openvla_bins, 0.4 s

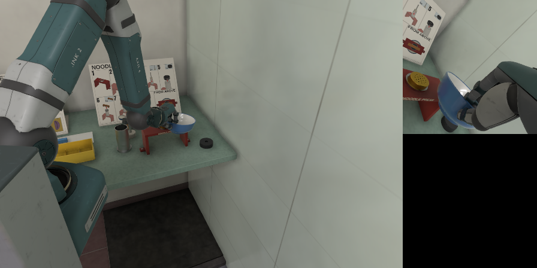R -113 -34 1019, 17 53 83, 38 -81 44, 0, tips 15 40 124, 20 53 126, 4 53 126. Base. Camera 1525, 2 -84 -54

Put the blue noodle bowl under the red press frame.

120 199 123 151 139 122 0 128 128 128 128 128 128 128 128 128 128 128 128
